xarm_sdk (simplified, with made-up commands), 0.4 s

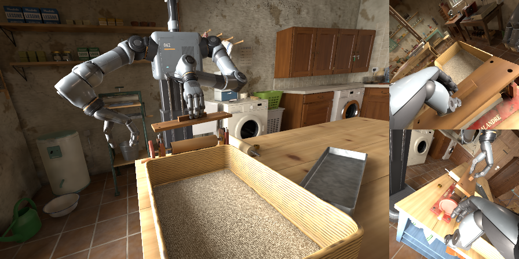R 506 -345 963, -1 -1 -100, -2 100 -1, 42, tips 17 17 124, 26 76 125, 6 76 125, -15 76 121. L 487 -74 1025, -1 0 -100, -100 6 1, 9, tips 17 -32 123, 25 -59 125, 6 -58 124, -13 -56 121. Base. Camera 1149 -295 1163, -91 31 -28, 34 94 -6
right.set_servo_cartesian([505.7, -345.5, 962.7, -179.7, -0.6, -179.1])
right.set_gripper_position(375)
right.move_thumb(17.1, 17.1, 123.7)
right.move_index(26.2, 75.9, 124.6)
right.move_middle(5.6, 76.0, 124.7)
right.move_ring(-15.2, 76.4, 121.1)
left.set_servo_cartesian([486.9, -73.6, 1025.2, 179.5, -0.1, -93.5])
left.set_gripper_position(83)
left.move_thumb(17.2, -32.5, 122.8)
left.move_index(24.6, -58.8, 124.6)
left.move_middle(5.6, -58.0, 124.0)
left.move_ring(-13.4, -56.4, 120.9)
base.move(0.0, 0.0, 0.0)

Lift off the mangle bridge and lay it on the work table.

right.set_servo_cartesian([505.2, -343.9, 963.5, -179.6, -0.6, -179.1])
right.set_gripper_position(373)
right.move_thumb(17.1, 17.2, 123.7)
right.move_index(26.3, 75.6, 124.6)
right.move_middle(5.6, 75.9, 124.7)
right.move_ring(-15.1, 76.2, 121.1)
left.set_servo_cartesian([496.4, 7.8, 1047.9, 179.6, -0.3, -93.4])
left.set_gripper_position(0)
left.move_thumb(21.3, -64.3, 107.8)
left.move_index(22.6, -36.8, 114.6)
left.move_middle(5.6, -49.0, 120.0)
left.move_ring(-13.4, -50.4, 118.9)
base.move(0.0, 0.0, 0.1)
